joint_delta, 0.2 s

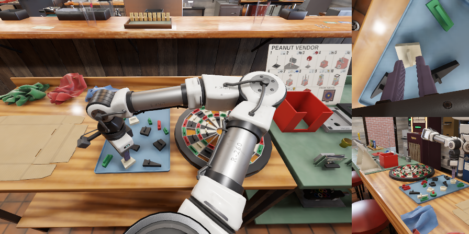R joints 47 107 -85 132 -74 82 -43, 568 125 58, 0 0 -100, 79 61 0, 18. Torso joints 591. Base. Camera 251 -12 526, 71 -10 -69, -14 -99 0

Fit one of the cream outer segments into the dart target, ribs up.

R499497494502493496501500
